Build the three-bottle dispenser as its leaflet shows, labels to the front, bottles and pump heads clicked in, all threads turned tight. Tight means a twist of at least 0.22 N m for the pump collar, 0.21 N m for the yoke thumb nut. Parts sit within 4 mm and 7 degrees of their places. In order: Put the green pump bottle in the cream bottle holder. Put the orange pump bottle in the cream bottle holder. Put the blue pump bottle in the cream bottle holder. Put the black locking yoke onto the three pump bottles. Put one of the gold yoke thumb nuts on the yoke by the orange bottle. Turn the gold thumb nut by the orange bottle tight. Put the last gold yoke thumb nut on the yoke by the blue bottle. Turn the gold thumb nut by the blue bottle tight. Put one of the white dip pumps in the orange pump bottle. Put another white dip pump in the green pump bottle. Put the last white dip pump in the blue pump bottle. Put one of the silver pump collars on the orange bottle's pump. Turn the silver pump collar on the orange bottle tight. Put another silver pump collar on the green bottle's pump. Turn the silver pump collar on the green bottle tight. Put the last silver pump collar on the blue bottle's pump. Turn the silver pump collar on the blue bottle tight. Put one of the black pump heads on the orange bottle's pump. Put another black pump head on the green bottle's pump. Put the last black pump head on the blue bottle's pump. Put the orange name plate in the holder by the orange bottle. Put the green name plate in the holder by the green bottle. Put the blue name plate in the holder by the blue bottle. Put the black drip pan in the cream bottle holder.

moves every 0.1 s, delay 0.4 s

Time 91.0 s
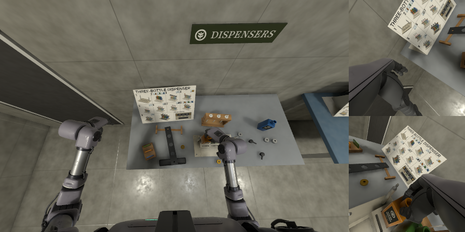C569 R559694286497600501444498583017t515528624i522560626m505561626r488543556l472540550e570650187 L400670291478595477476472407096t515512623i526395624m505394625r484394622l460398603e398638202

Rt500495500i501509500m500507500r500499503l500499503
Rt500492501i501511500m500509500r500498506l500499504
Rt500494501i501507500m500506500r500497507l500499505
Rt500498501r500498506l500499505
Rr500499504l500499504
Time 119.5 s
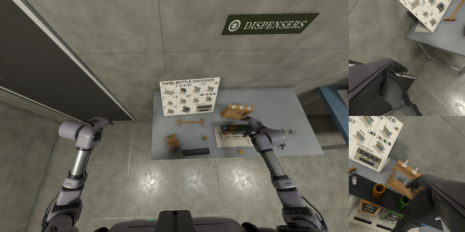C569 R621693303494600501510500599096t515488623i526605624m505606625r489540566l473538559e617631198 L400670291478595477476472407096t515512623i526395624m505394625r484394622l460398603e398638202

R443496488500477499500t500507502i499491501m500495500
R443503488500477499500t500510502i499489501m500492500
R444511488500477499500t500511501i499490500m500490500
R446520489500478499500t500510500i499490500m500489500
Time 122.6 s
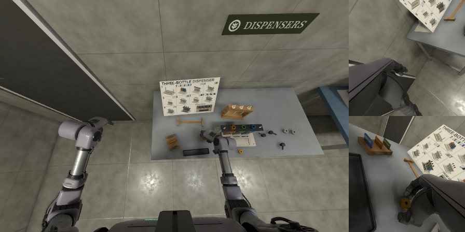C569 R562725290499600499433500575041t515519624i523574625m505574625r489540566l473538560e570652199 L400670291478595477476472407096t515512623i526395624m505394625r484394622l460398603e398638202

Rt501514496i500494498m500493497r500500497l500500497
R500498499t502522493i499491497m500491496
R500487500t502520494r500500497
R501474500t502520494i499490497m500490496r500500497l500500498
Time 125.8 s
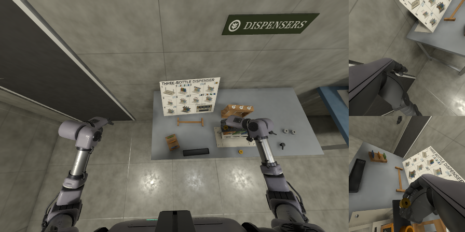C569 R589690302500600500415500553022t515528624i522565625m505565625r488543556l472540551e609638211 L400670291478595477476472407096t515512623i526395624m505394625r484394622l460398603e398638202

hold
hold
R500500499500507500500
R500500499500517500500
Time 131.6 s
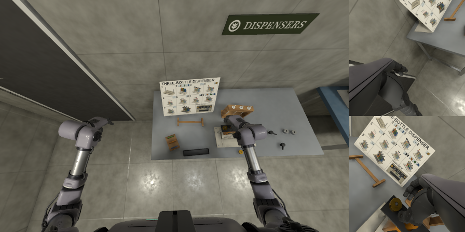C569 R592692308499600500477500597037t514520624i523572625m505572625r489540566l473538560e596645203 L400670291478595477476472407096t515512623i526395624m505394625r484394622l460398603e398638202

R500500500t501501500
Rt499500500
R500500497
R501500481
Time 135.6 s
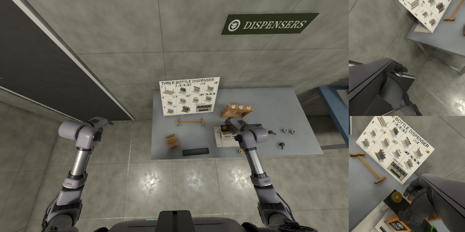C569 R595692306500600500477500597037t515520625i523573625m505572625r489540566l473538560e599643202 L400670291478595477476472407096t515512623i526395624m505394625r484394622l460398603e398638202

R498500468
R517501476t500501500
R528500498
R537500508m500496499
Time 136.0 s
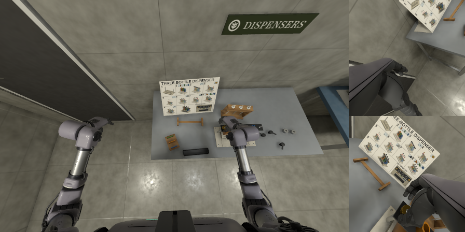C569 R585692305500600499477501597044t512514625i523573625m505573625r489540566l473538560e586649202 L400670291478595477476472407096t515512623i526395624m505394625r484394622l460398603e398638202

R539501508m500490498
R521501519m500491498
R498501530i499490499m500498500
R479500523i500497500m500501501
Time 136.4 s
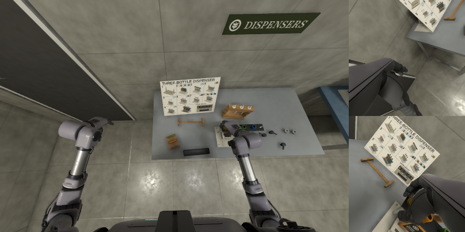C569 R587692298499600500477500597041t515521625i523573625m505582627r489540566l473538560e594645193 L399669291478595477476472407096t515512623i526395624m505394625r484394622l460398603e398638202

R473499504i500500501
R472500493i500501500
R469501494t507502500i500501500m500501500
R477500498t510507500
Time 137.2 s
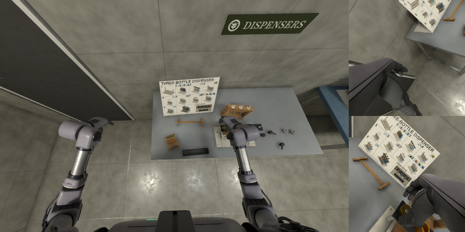C569 R584692305500600499477501597043t512515625i523573625m505573626r489540566l473538560e586649202 L400670291478595477476472407096t515512623i526395624m505394625r484394622l460398603e398638202

R507501496500490500500
R513500493500480500500
R517499492500472500500
R516500493500470501500i500498500m500498500
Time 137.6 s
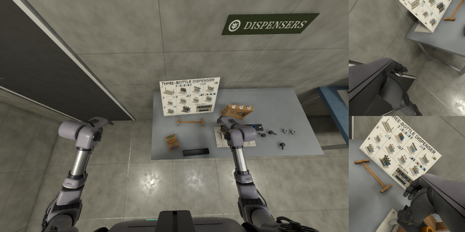C569 R582692306500600500477500597037t517521624i523573626m505574626r489540566l473538560e584649202 L400670291478595477476472407096t515512623i526395624m505394625r484394622l460398603e398638202

R510500496500480501500i499494500m500494500
R504499498i499491500m500491500
Ri499490500m500489500
R500500500i500499499m500495499
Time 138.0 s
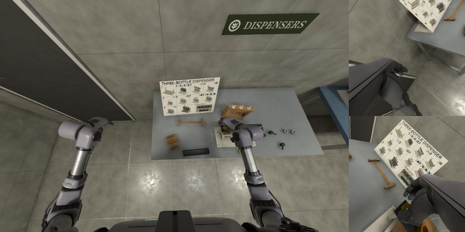C569 R586693303501600500453501588038t516520624i523573626m505574626r489540566l473538560e597644202 L400670291478595477476472407096t515512623i526395624m505394625r484394622l460398603e398638202

Rt500512498i500495498m500495497r500500499l500500499
Rt502528492i499488495m500488493r500500497l500500497
Rt504541483i498479492m500481490
Rt505539481i498478491m500478489r500500497
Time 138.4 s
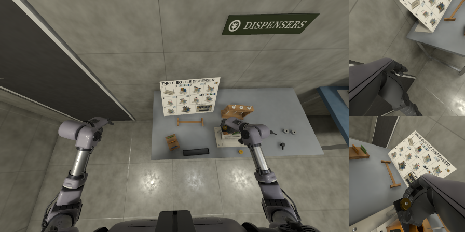C569 R589692302500600500439500579031t515520624i522566626m505567626r489540566l473538560e604640203 L400670291478595477476472407096t515512623i526395624m505394625r484394622l460398603e398638202

Rt505540480i498476490m500476488r500500497l500500498
Ri498476491l500500498
Rr500500497l500500498
Rr500501497l500500498
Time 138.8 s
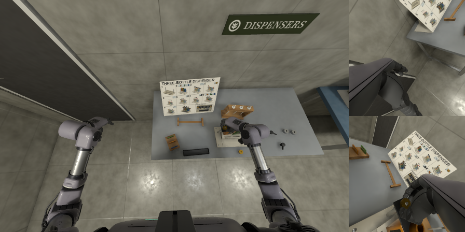C569 R589693302500600500439500579021t516529623i522564625m505566625r489540563l473538557e604640204 L400670291478595477476472407096t515512623i526395624m505394625r484394622l460398603e398638202

hold
Rr500501498l500501498
R502500500500501499500
R502500500500506499500r500501498l500501498
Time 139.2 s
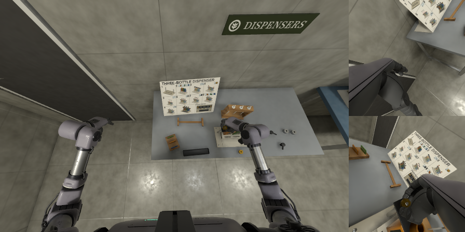C569 R589693302499600500439500579020t516529623i522563625m505565625r489540560l473538555e604640203 L400670291478595477476472407096t515512623i526395624m505394625r484394622l460398603e398638202

R502500500500513500500
R502500500500516500500
R502500500500517499500t504539480r500501499l500501499
R502500500500517499500
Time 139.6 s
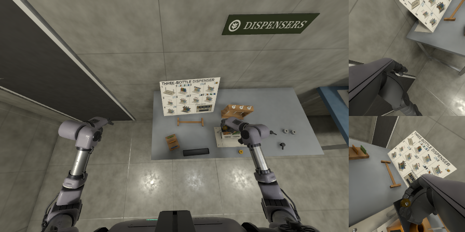C569 R589693302500600500439500579020t516529623i522563625m505565625r488541557l473538553e604641203 L400670291478595477476472407096t515512623i526395624m505394625r484394622l460398603e398638202

R502500500500517499500
R502500500500517499500
R502500500500517500500
R503500500500517500500
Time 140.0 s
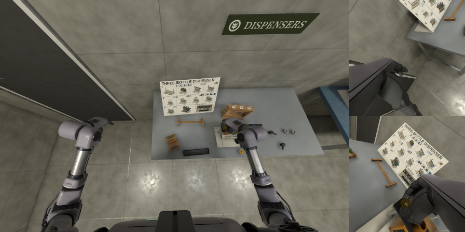C569 R589693302499600500454500589020t516529623i522563625m505565625r488542556l473539551e600643200 L400670291478595477476472407096t515512623i526395624m505394625r484394622l460398603e398638202

R503500499500517499500
R502500499500517499500
R503500499500517499500
R503500499499517499500
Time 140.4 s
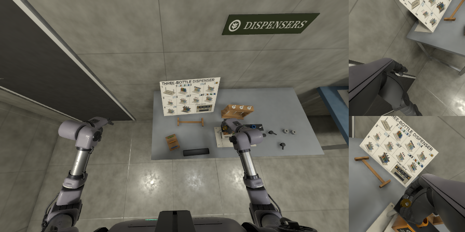C569 R588693302499600500477500597020t514529623i522563625m505565625r488543555l472540551e593646198 L400670291478595477476472407096t515512623i526395624m505394625r484394622l460398603e398638202

R503500499499517499500
R503500499499517499500
R503500499500517499500t508540480i498477490l500501500
R503500498500517499500
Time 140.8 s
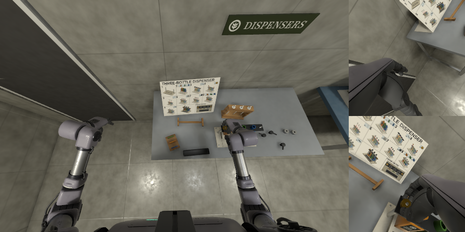C569 R588693302499600501504499600020t514529623i522563625m505566625r488543555l472540551e584649197 L400670291478595477476472407096t515512623i526395624m505394625r484394622l460398603e398638202

R503500498499517499500
R504500498499518499500
R504500498499517499500
R503500497499511499500
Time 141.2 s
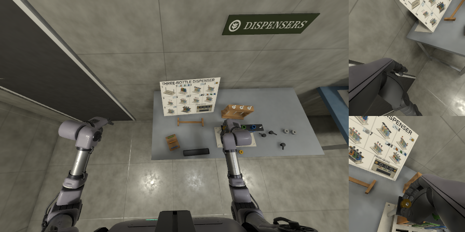C569 R588693303499600501528500596020t512529623i522562625m505566625r488543555l472540551e576651198 L400670291478595477476472407096t515512623i526395624m505394625r484394622l460398603e398638202

Rt511540479
R504500497
hold
R501500499500500500500
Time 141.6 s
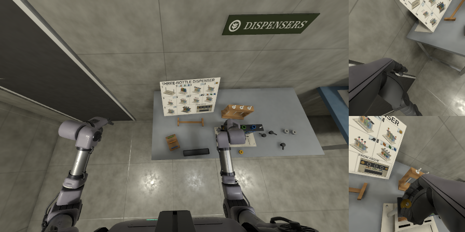C569 R588693303499600501550500587020t512529623i522562625m505566625r488543555l472541551e568653200 L400669291478595477476472407096t515512623i526395624m505394625r484394622l460398603e398638202

hold
hold
hold
R501500500500500500500
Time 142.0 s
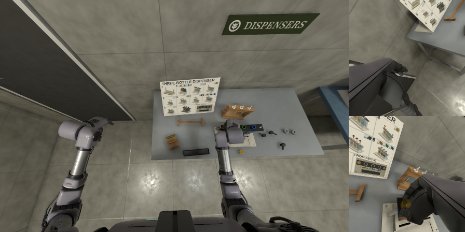C569 R588693303499600501552500585020t513529623i522562625m505566625r488543555l472541551e567653201 L400670291478595477476472407096t515512623i526395624m505394625r484394622l460398603e398638202

hold
hold
hold
R500500500500500500500
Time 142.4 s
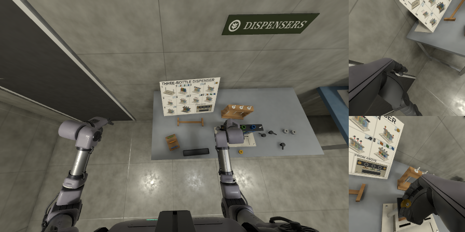C569 R588693303499600501551500586019t514529623i522562625m505566625r488543555l472541551e567653201 L400670291478595477476472407096t515512623i526395624m505394625r484394622l460398603e398638202

hold
hold
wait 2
Rt506524491i499488495m500486494
Rt501502500i500499500m500498500
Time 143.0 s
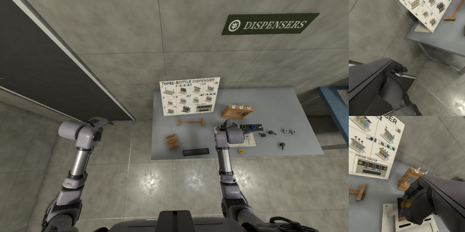C569 R588693303499600501550499586019t514529623i522561625m505566625r488543555l472541551e567653201 L400670291478595477476472407096t515512623i526395624m505394625r484394622l460398603e398638202

Rt500499500i500501500m500501500
hold
Rt500500499i500501500m500501500
hold
Rt500497500i500504500m500504500
Rt501492501i501510500m500508499r500498504l500498504
Rt501493501i501511500r500497506l501497505
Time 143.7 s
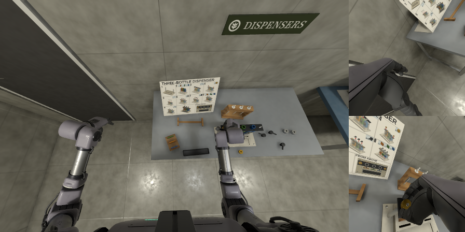C569 R588693303499600501551500586024t514526623i522563625m505568626r488543555l472541551e567653201 L400670291478595477476472407096t515512623i526395624m505394625r484394622l460398603e398638202

Rt501496501i501506500m500503500r500497507l501498506
R501500499499498500500m500499500r500499506l500499505
R503500497499490499500t500501500r500500505
R504499497500478499500t500501500l500500502
R503500498500467500500
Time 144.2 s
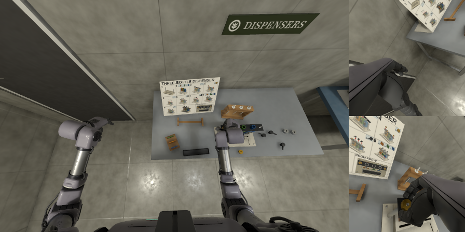C569 R588693303499600501551500586038t515520624i523572625m505574625r488541559l473539554e567653201 L400670291478595477476472407096t515512623i526395624m505394625r484394622l460398603e398638202

R501500499500461500500
R500499500500459500500
R500499499500458501500
R501499500500458501500
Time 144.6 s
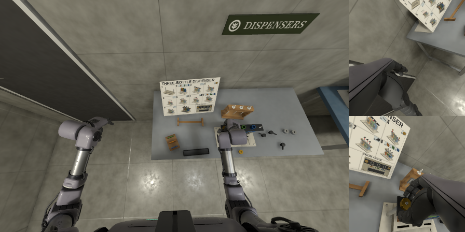C569 R589693302500600500536500593039t515520624i523574625m505574625r489540565l473538559e573652199 L400670291478595477476472407096t515512623i526395624m505394625r484394622l460398603e398638202

R501499500500464501500
R500499500500472501500
R500499500500483501500t500502500i500498500m500497500
R500500500500492501500t500506500i499494500m500494500
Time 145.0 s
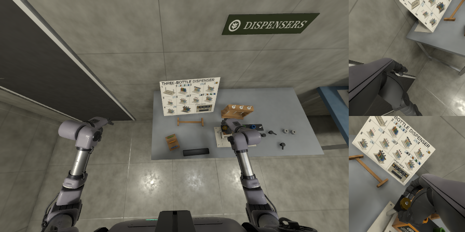C569 R589693302501600500477500597039t515520624i523574625m505574625r489540566l473538559e593646198 L400670291478595477476472407096t515512623i526395624m505394625r484394622l460398603e398638202

Rt500509500i499491500m500491500
R500500500500500500500t500511500i499490500m500490500
Rt500510500i499490500m500495500
Rt501513496i500494498m500494497r500500499l500500499
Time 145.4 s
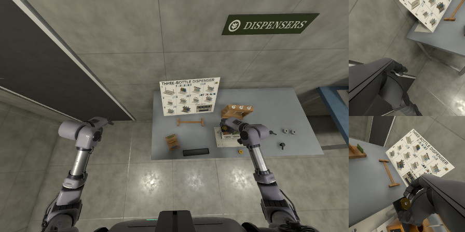C569 R589692302500600500440500580038t515521624i523573625m505573625r489540566l473538559e604641203 L400670291478595477476472407096t515512623i526395624m505394625r484394622l460398603e398638202

Rt503530487i499487495m500486493r500500497l500500498
Rt506544475i498479490m500478488l500500497
Rt504536482i499481493m500481491r500500497
Rt503530486i499485494m500483492r500500497l500500498
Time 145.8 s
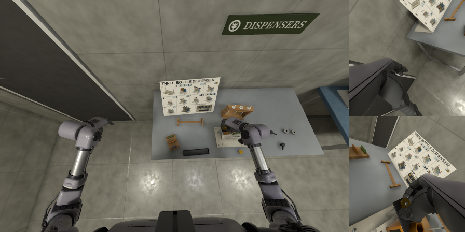C569 R589692302500600500439500579024t515527625i522566626m505566626r489540566l473538559e604640203 L400670291478595477476472407096t515512623i526395624m505394625r484394622l460398603e398638202

Rt504534484i499483494m500481491l500500498
Rt505538481i498480493m500479490r500500497l500500498
Rt505540479i498479492m500478489r500501497l500500498
R501499501500503500500l500501498
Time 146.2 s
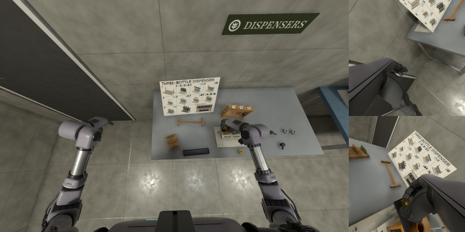C569 R589693302500600500439500579020t516531623i522565625m505566625r489540563l473538557e604640203 L400670291478595477476472407096t515512623i526395624m505394625r484394622l460398603e398638202

R501499501500509500500r500501498l500501498
R501499501500514499500r500501498l500501498
R501499501500517499500
R502499501500517500500
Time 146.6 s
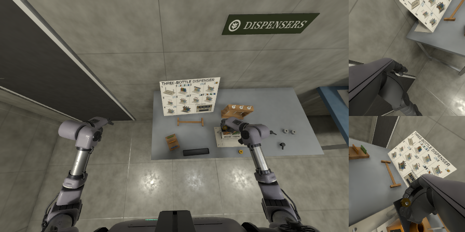C569 R589693302500600500439500579020t516530623i522565625m505566625r489540559l473538554e604640203 L400670291478595477476472407096t515512623i526395624m505394625r484394622l460398603e398638202

R502499501500517500500i498480492r500501499l500501499
R502499501500518499500
R502499501500518499500
R503499501500518499500t512540479l500501500
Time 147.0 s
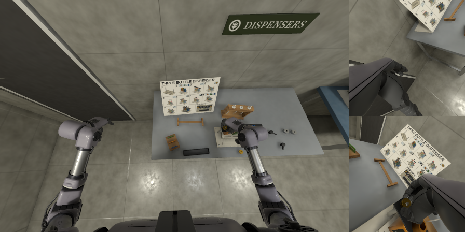C569 R588693302500600500453500588020t512530623i522564625m505567625r488542557l473539552e601642201 L400670291478595477476472407096t515512623i526395624m505394625r484394622l460398603e398638202

R503499501500517499500
R503499501500515499500t515540479
R503499501500511500500
R503499501500509500500
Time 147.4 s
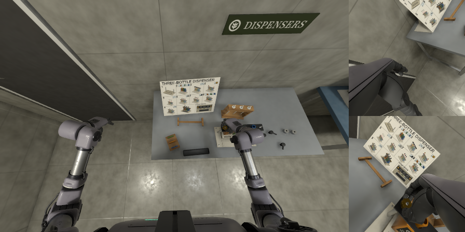C569 R588693302499600500476500597020t509531623i522564624m505567625r488543556l472540551e594645198 L400670291478595477476472407096t515512623i526395624m505394625r484394622l460398603e398638202

R503499501500508499500t517540478
R503499500499507499500
R503499500499507499500
R501500500500499500500
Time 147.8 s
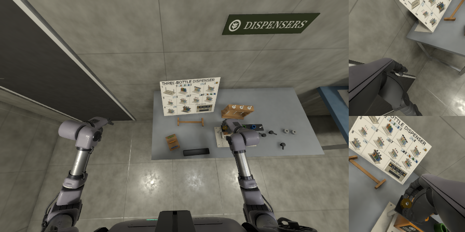C569 R588693302499600500495500600020t508531623i522564624m505567625r488543556l472541551e588648197 L400670291478595477476472407096t515512623i526395624m505394625r484394622l460398603e398638202

hold
Rt516541478
hold
hold
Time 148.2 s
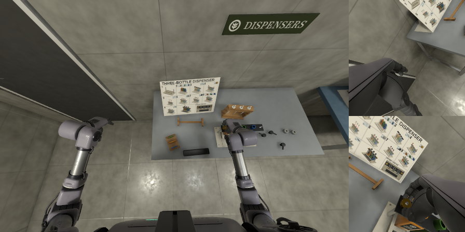C569 R588693302499600500503500600020t510530623i522564624m505567625r488543556l472541551e584649197 L400670291478595477476472407096t515512623i526395624m505394625r484394622l460398603e398638202

Rt512532486i499484494m500482492
Rt504512497i499495499m500494498
Rt499500500i500501500m500500501
Rt499500500m500501500
R501500500t500500499i500501500
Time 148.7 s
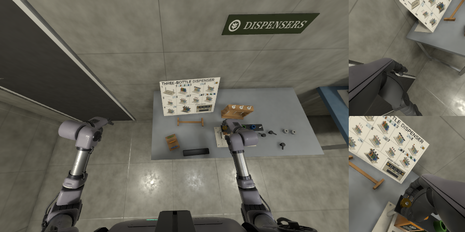C569 R588693302499600500499500600021t512530623i522564625m505567625r488543556l472541551e586648197 L400670291478595477476472407096t515512623i526395624m505394625r484394622l460398603e398638202

Rt501500499i500501500m500501499
Rt501498500i500502500m500502500
Rt502492500i501507500m500507500r500499503l500499502
Rt503491501i501509500r500498506l501498505
Rt503495501i501507500m500504500r500497507l501497506
R500498500t502498501r500499506l500498505
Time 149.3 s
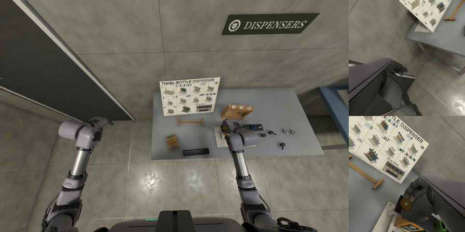C569 R588693302499600500501500600026t511527623i522567625m505569625r488543556l472541551e586648197 L400670291478595477476472407096t515512623i526395624m505394625r484394622l460398603e398638202

R500488500t501498500i500502500m500502500r500500504l500499504
R503478497500502500500i500500501m500501500r500500503
R518477483500509500500
R534484467500517500500i500499500
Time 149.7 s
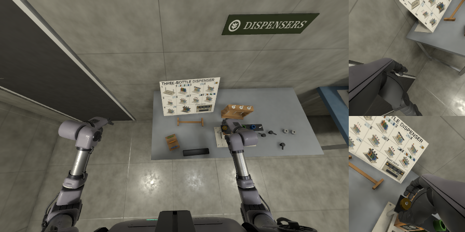C569 R588693302499600500501500600041t514519624i523576625m505575625r489540562l473538556e585648197 L400670291478595477476472407096t515512623i526395624m505394625r484394622l460398603e398638202

R543495458500521500500
R543504457500522500500
R542515458500522499500
R541525459500522499500
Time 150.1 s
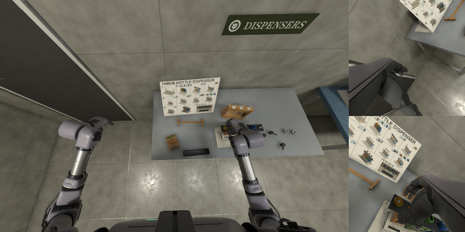C569 R594684297499600500510500599044t515517624i523576626m505576625r489540566l473537559e592646194 L400670291478595477476472407096t515512623i526395624m505394625r484394622l460398603e398638202

R537535463500520500500
R533541468500517500500
R525548475500514500500
R517551482500510500500
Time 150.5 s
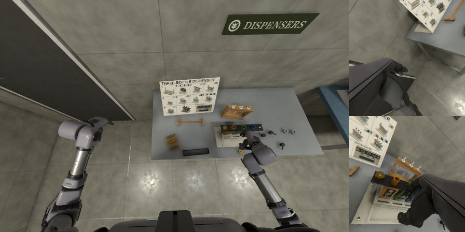C569 R612688279500600500541500591044t515517624i523576625m505576625r489540566l473537559e612628178 L400670291479595477476472407096t515512623i526395624m505394625r484394622l460398603e398637202

R508543492
R502529498
R500516500
hold
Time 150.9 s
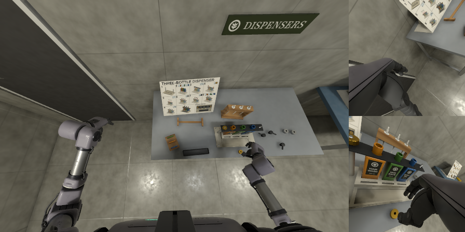C569 R625707266500600500561500579044t515517624i523576625m505576625r489540566l473537559e611626171 L400670291478595477476472407096t515512623i526395624m505394625r484394622l460398603e398638202

hold
hold
R500508501
R500516501
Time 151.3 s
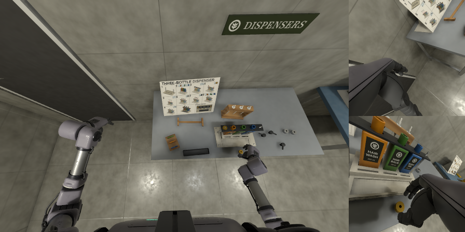C569 R626718265500600500563500578044t515517624i523576625m505576625r489540566l473537559e602633173 L400670291478595477476472407096t515512623i526395624m505394625r484394622l460398603e398638202

R499519501
R500516500t500501500i500499500m500498500
R500509500t500505500i500495500m500495500
R500503500t500508500i499492500m500492500
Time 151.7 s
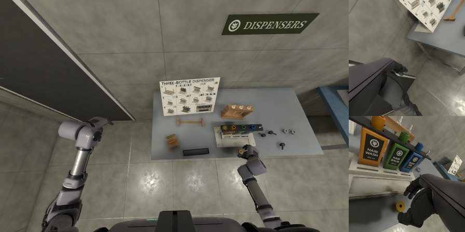C569 R626720265500600500563500578044t515517624i523576625m505576625r489540566l473537559e601634173 L400670291478595477476472407096t515512623i526395624m505394625r484394622l460398603e398638202

Rt500511500i499490500m500493500
Rt500505500i500495500m500495500
Rt500502500i500496500m500495500
Rt501506499i500496499m500497499
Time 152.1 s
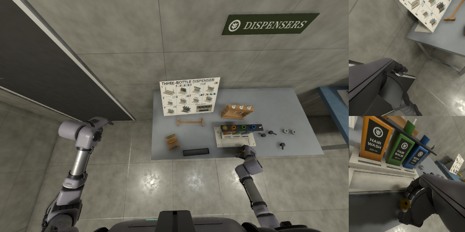C569 R626725265500600500563500578038t515520624i523573625m505573625r489540566l473537559e597638176 L400670291478595477476472407096t515512623i526395624m505394625r484394622l460398603e398638202

Rt502521494i499489497m500491496r500500498l500500498
R500498500t503529489i499486495m500488494r500500497
R501488500t503526491l500500497
R501475500i499485496m500488496r500500497
R501459500t503523492i499486496r500500497l500500498
